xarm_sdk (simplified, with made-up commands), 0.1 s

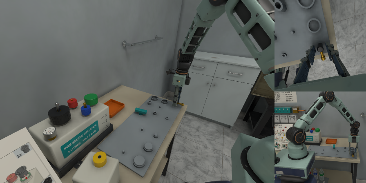R 360 -405 801, -1 0 -100, -1 -100 0, 38. Base. Camera 224 315 1232, 44 -76 -47, -86 -51 3
arm.set_servo_cartesian([360.3, -404.9, 801.0, 179.8, 0.3, -0.7])
arm.set_gripper_position(231)
base.move(0.0, 0.0, 0.0)

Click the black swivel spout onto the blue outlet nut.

arm.set_servo_cartesian([360.3, -404.8, 798.7, 179.8, 0.2, -0.7])
base.move(-0.1, -0.1, 0.0)
